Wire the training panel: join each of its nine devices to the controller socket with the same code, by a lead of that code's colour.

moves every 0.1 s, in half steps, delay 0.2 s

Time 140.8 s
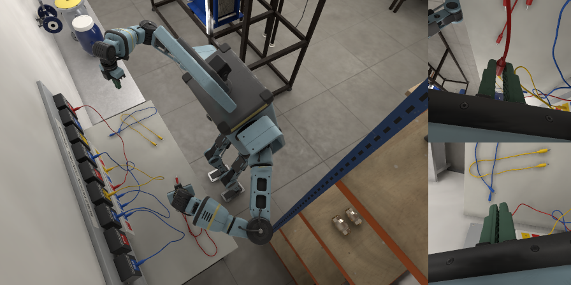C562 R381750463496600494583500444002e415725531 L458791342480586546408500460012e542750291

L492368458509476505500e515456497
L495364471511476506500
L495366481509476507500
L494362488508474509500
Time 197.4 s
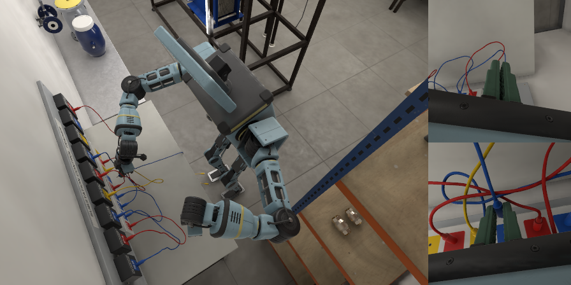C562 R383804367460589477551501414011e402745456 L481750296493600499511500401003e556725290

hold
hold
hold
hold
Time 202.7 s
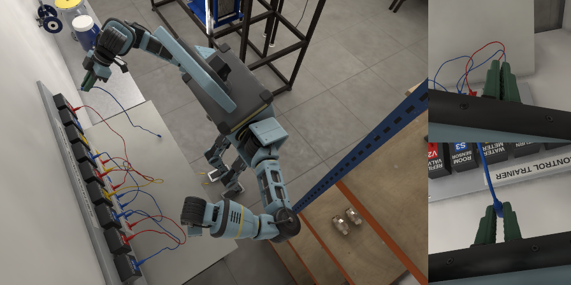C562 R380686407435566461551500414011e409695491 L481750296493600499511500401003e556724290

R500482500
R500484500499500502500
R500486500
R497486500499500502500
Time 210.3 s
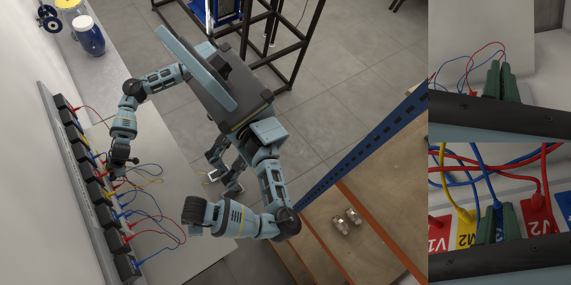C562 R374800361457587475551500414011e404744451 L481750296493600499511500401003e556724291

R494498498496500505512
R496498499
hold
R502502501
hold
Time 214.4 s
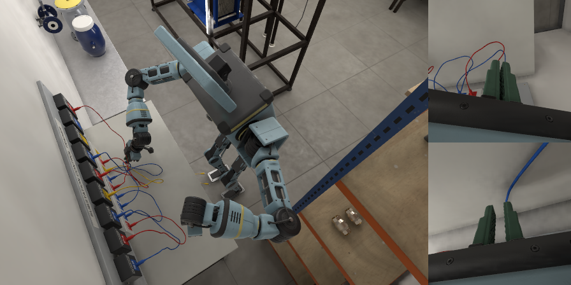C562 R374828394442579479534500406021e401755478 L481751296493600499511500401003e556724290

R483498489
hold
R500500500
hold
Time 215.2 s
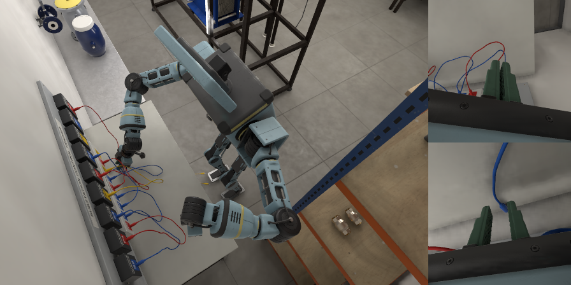C562 R366828389442578478534499406024e401756472 L481751296493600499511500401003e556724290

R489534501
R493530502501500498500
R497522500
R500512500
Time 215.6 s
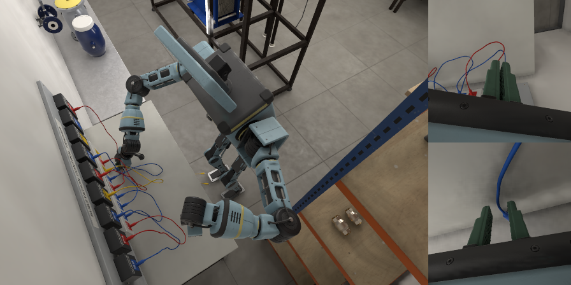C562 R363834389443580480534500406024e402758471 L481751296493600499511500401003e556724290

hold
hold
R502504501501500498476
hold
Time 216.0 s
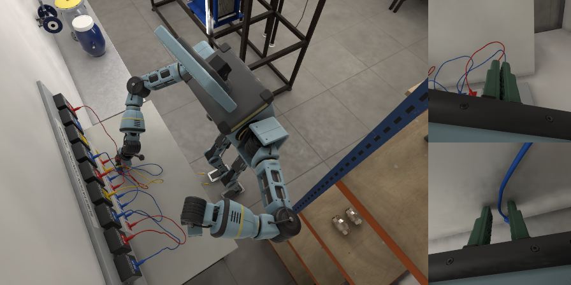C562 R363836389443580479534500406024e403760470 L481750296493600499511500401003e556724290

hold
hold
hold
hold
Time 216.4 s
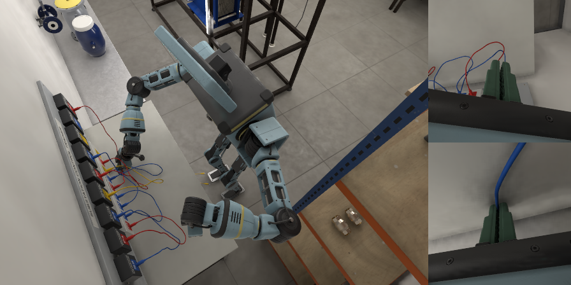C562 R363836388444580479534500406002e403760470 L481751296493600499511500401003e556724290

hold
R507500513503498500500
R520496523503494500500e493488525
R537492534501490498500e491482544
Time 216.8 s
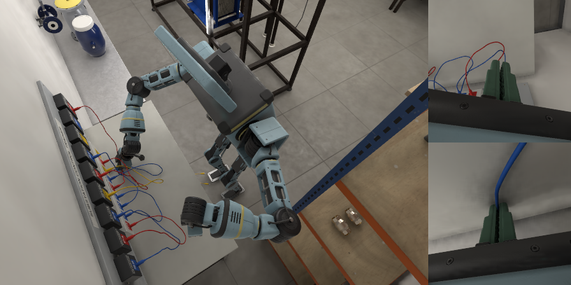C562 R364836389444580479534500406002e403760470 L481751296493600499511500401003e556724290

R548486546501488496500
R556486552502486494500
R559492554504484495500
R559496554504484495500e500486561
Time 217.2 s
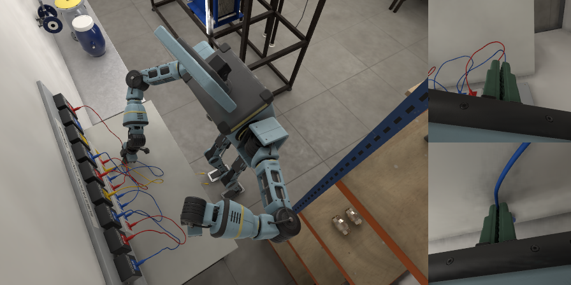C562 R370834396446581477540501408002e401757479 L481750296493600499511500401003e556724290

R559498554504484495500e502486558
R559500554502484494500e505488558
R560502556502484494500e510492559
R559504554502484497500e511494557
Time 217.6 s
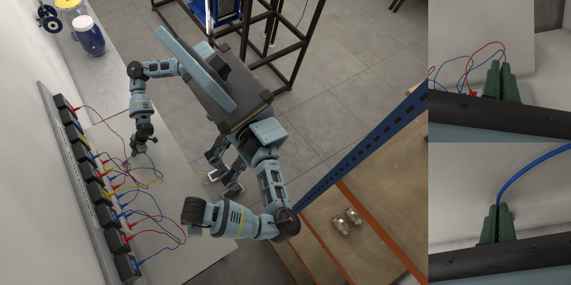C562 R383833407452583473551501414002e401754492 L481751296493600499511500401003e556724290

R559506554502484497500e513496554
R557510553504484495500e515498552
R552506547504486495500e514498547
R541506535502488497500e511498534
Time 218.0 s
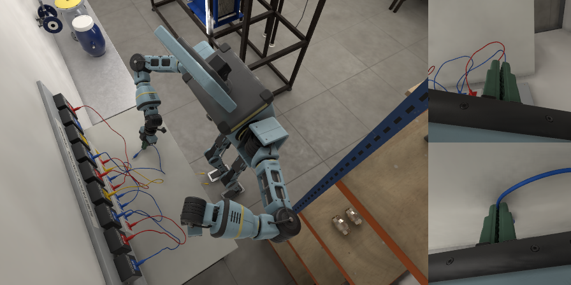C562 R397834421459585468562501422002e403753505 L481751296493600499511500401003e556724290

R527504524501492498522e508498522
R511502512
R505502504
hold
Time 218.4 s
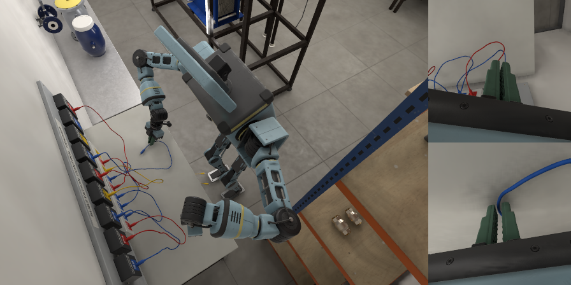C562 R405835428463587467568501427016e406753512 L481750296493600499511500401003e556724290

R500498500
R498486499
R495474496
R489464491
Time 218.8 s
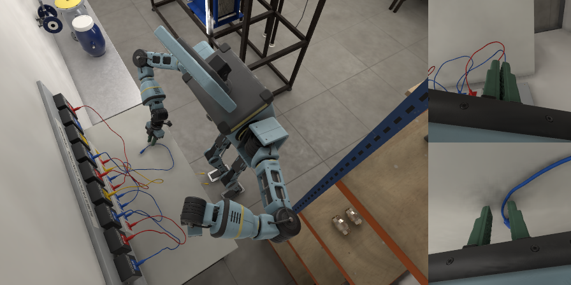C562 R405835428463587467568501427024e406753513 L481751296493600499511500401003e556724290

R484462485
R479468481
R479478481
R487490487
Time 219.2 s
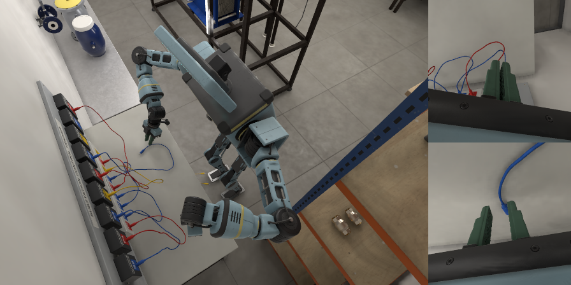C562 R403827425463587467568501427024e406749513 L481750296493600499511500401003e556724290

R494496495
hold
R500500500
hold
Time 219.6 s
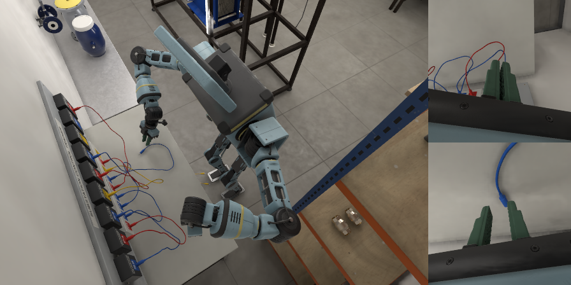C562 R400825423463587467568501427024e405748511 L481751296493600499511500401003e556724290

hold
R497506495500496500500
R492512488498494499500
R484520482498490499500e494498485
R480524477500488500500
R479526475500486500500
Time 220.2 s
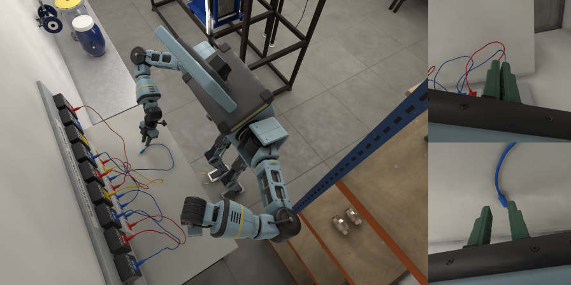C562 R400826422464587466569500428024e405748511 L481750296493600499511500401003e556724290

R481528475500486500500
R485528480500490500500
R490526487498494499500
R494520495
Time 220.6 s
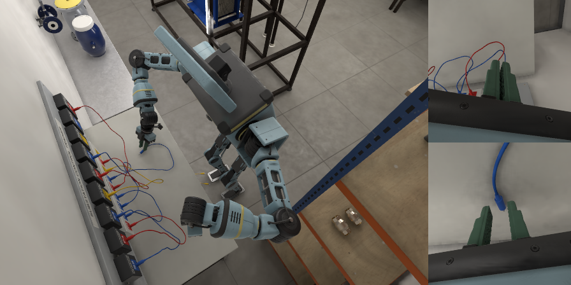C562 R396831418467587462575500434024e403749506 L481751296493600499511500401003e556724290

R498514499500498500500
hold
R500504500
R500504500500500500476
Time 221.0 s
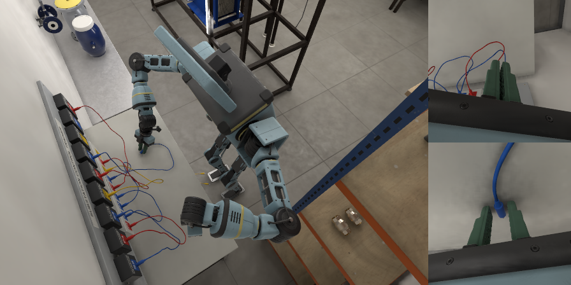C562 R394836415469587461578500438024e403751504 L481750296493600499511500401003e556724290

hold
hold
hold
hold
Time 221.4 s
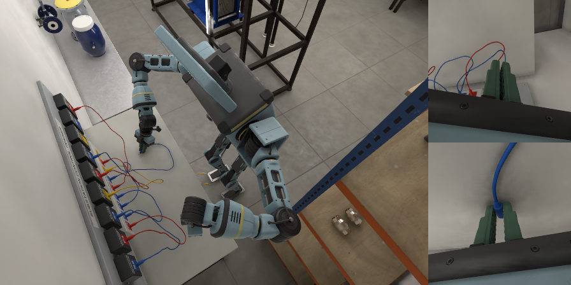C562 R394836415469586461578500438012e403751504 L481751296493600499511500401003e556724290

hold
R503488500
R506472502
R521452512
R543444526e507472533
R557442535500502500500e510474539
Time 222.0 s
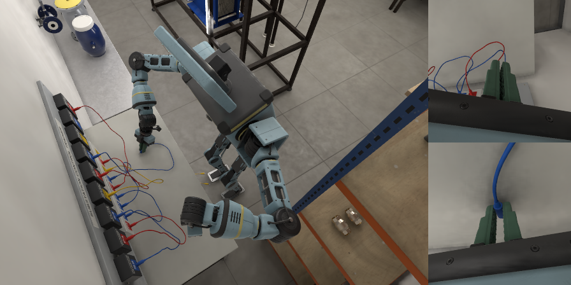C562 R394834415469587461578500438011e403750505 L481751296493600499511500401003e556724290

R558444536e513478538
R534428525500506500500e509470533
R500404513500512500500e506452525
R468386508501518498500
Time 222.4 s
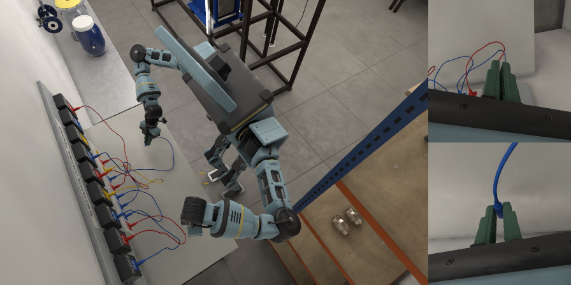C562 R405822422469587461578500437011e405745513 L481750296493600499511500401003e556724290

R447378509501520498500
R433380513500520500500
R425382514500520500500
R420386513500518500500e511452512
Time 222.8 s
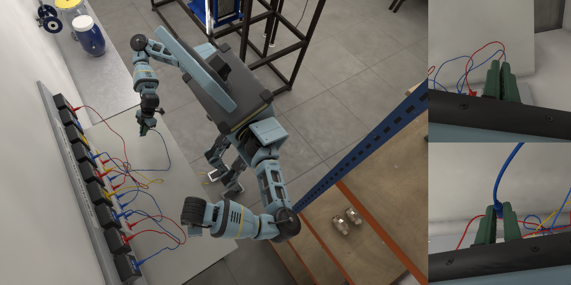C562 R401799425465587465570500429011e407734519 L481750296493600499511500401003e556724290

R416390512500518500500
R410396510502520501500
R408410503502518501500
R406440489500512500500
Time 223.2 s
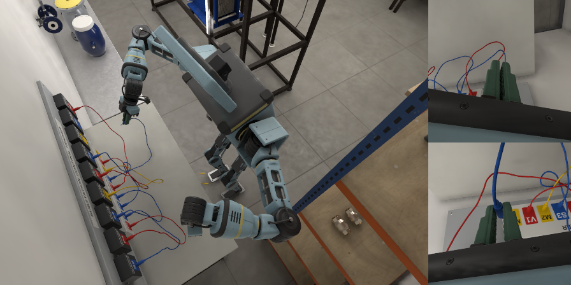C562 R384774428460587470560499420011e410724522 L481750296493600499511500401003e556724290

R408472478500508500500e482484458
R414500467e480490451
R426514462
R445514466
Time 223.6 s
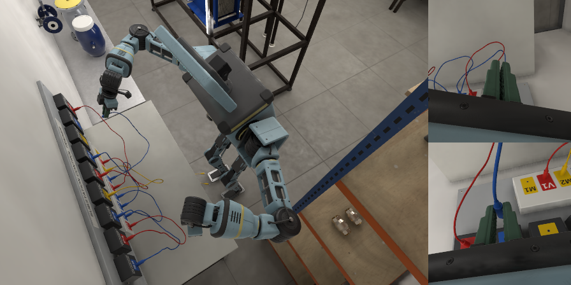C562 R367760427459587474552499415011e407720515 L481751296493600499511500401003e556724290

R465508477
R483502489
hold
hold
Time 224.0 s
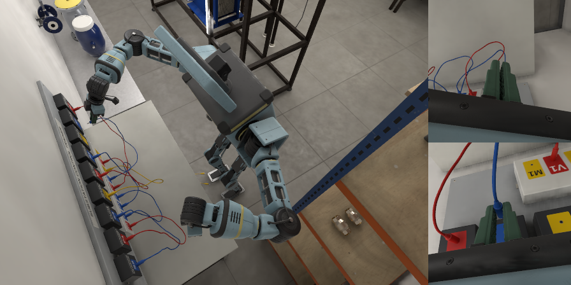C562 R352762420458587475551499414011e403720506 L481751296493600499511500401003e556724290

hold
hold
R494494498
R488486493
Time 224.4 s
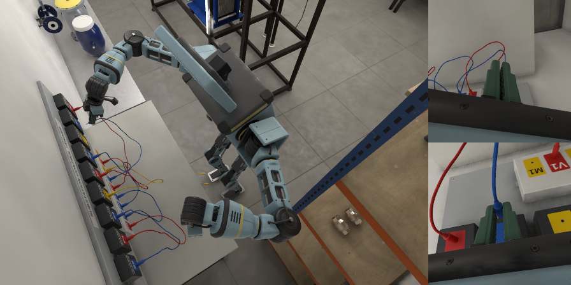C562 R351762419458587474551499414011e403720506 L481750296493600499511500401003e556724290

R485482490
R482488491
R482494491
R485498490
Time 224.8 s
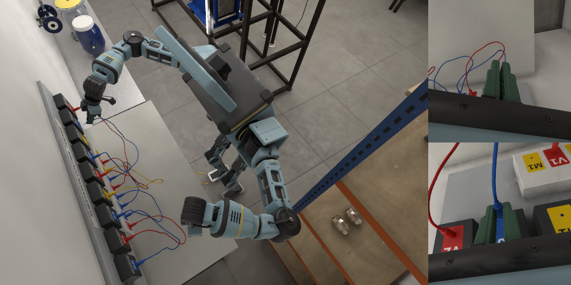C562 R349760418458587474551499414011e403719504 L481750296493600499511500401003e556724290

R486500492
R486500492
R486500492
R483500492
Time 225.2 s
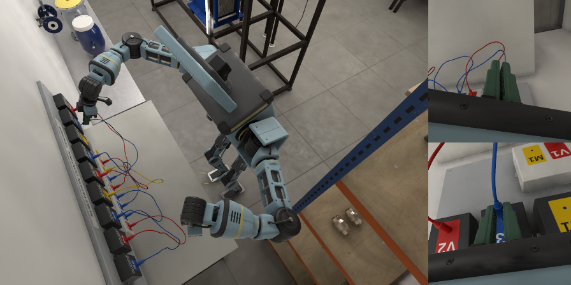C562 R346759416458587474551499414011e402719500 L481751296493600499511500401003e556724290

R482502491
R482502491
R480502489
R477502487e498494486
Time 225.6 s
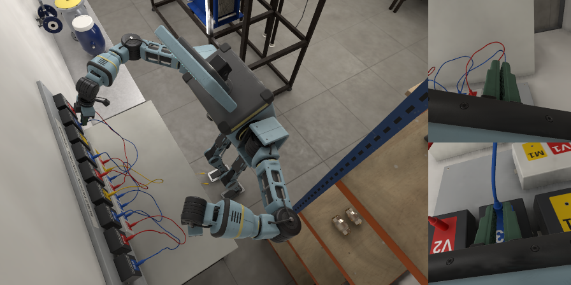C562 R344759415459587475551499414011e401719498 L481750296493600499511500401003e556724290

R477502487
hold
R483502492
hold
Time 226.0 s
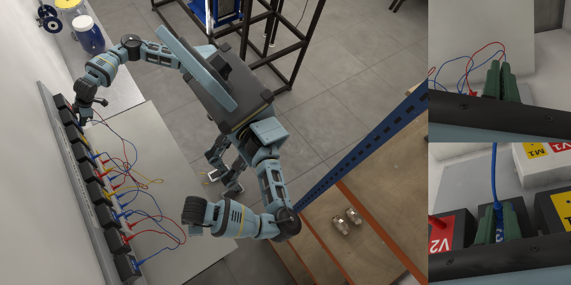C562 R343759414459588475551499414011e401718496 L481750296493600499510500401003e556724290

hold
R491502495
R496502499496500505512
R498502499
R498502499
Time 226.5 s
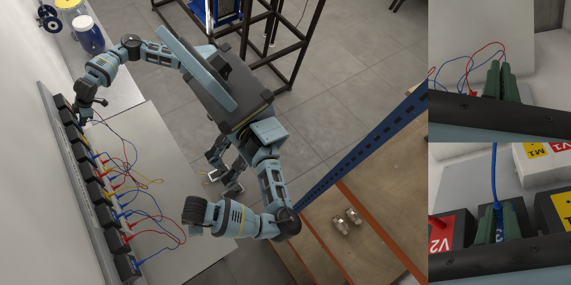C562 R343759414459588475551500414011e401718496 L481750296493600499511500401003e556724290

hold
R502498501
R503492502
R508484506
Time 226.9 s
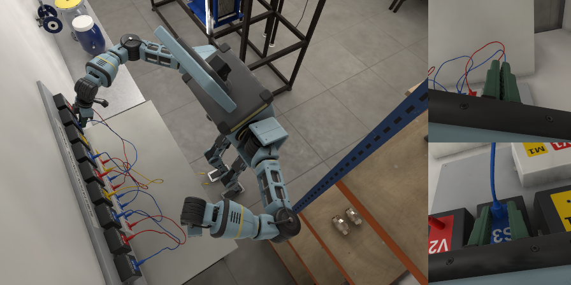C562 R342759414458587474551499414023e401718497 L481751296493600499511500401003e556724290

R523470513
R540460524
R566460542
R588470560501498498500e527490578
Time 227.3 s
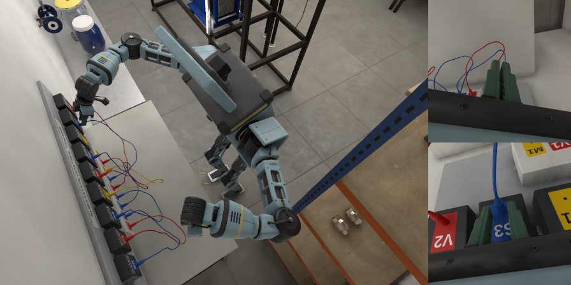C562 R345756416458587474551499414023e402717499 L481751296493600499511500401003e556724290

R597486580504488495500e537500595 Le503494500
R595500596506478492500e546514603
R585522608509474489500
R573522614509470489500
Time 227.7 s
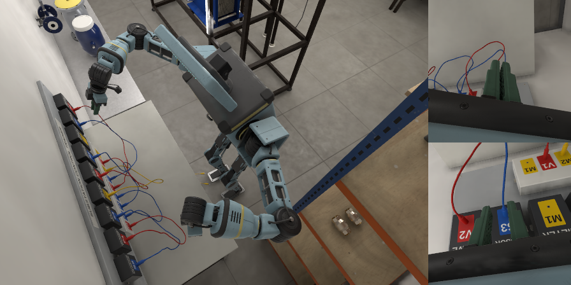C562 R362748428459587473554500416023e408715515 L481750296493600499510500401003e556723291

R566532619511468486500
R561540620513468487500
R560546617514468488500
R563552617513468490500
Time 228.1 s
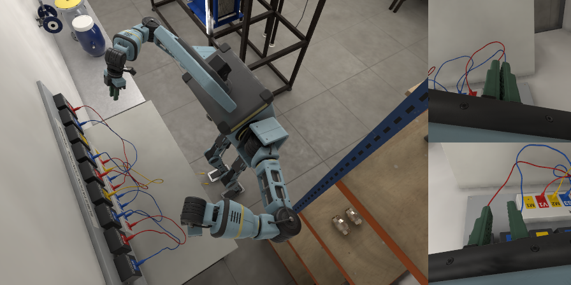C562 R378754452471592472570500429023e421724537 L481750296493600499511500401003e556724291

R563558614512470492500
R564564609512470492500e599556556
R563570604511468493500e602562545
R564572597509468495500
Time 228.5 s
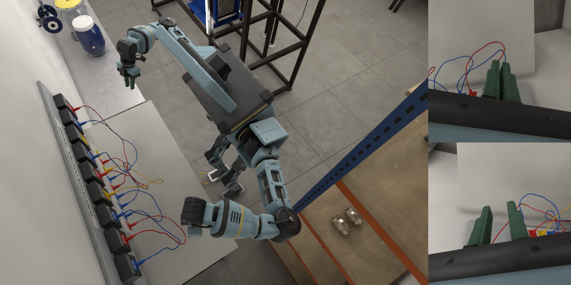C562 R389763473482595474583500445023e439736553 L481751296493600499511500401003e556724291

R566576593508470496500
R567584592508470496500e621540522
R565590582508470499500e618534512
R562596573508468499500e606524502
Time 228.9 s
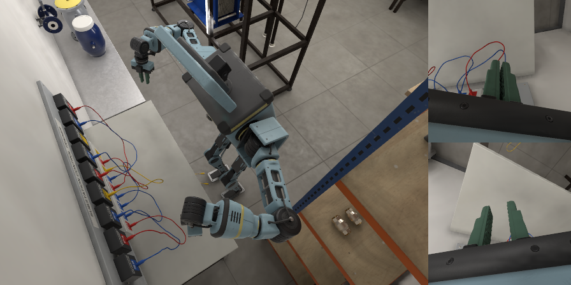C562 R403778495492597478594500465023e463747561 L481750296493600499511500401003e556724291

R558604562507468498500e595516496 Le500502500
R557610553506470499500e583512495
R556616539504470501500e561482497
R551620525504468501500e521440509
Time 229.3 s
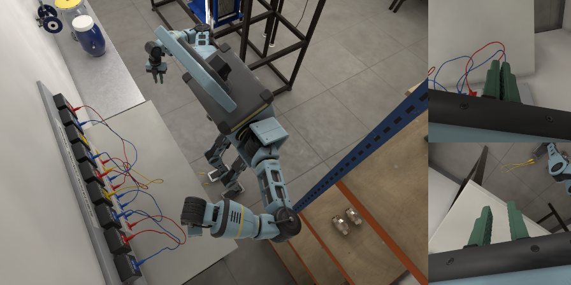C562 R418801513499598482599500490023e486753562 L481751296493600499511500401003e556724291

R547624515504468501500e480434512
R543626504504470501500e463470509
R542626490502470501500e458512502
R539618483500472500500e442522500
